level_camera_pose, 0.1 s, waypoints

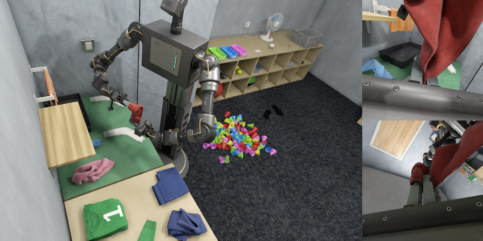R -152 907 1015, 82 0 -57, 36 77 53, 5. L -160 1047 1037, -82 -1 57, 56 7 82, 4. Base. Camera 2058, 10 69 72, 99 -15 0
R462727504582500443536577553005 L460762509418499557556507582004 B500500500

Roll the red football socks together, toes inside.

R462727504582500443536577553000 L456761503418496558555527579000 B500500501
